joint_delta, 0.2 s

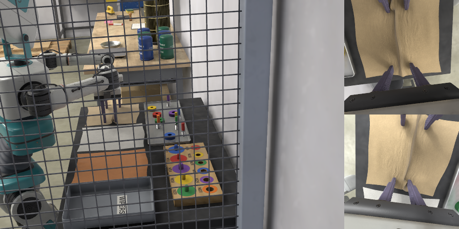R joints 90 -5 -101 65 95 -80 9, 477 79 863, 0 1 -100, 87 -49 0, 42. L joints 82 32 -85 67 83 -88 -85, 579 235 863, 0 0 -100, -87 49 0, 58. Torso joints 347. Base. Camera -425 -1772 1756, 52 76 -40, 81 -58 -5

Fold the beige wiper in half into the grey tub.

R497501498499498503499498 L497499500494502501495497 B500500500
